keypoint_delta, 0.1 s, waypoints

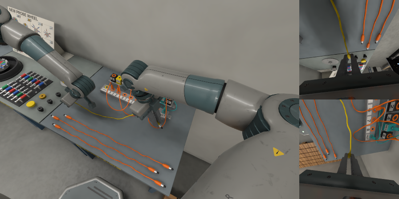R 74 512 271, 35 93 -9, 64 -17 75, 13. L -386 606 438, -60 75 28, -42 1 -91, 13. Base. Camera 682, 6 79 61, 100 -8 0

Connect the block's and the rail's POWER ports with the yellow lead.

R495499507511497508494502489 L493427517537526498525525475 B501499499
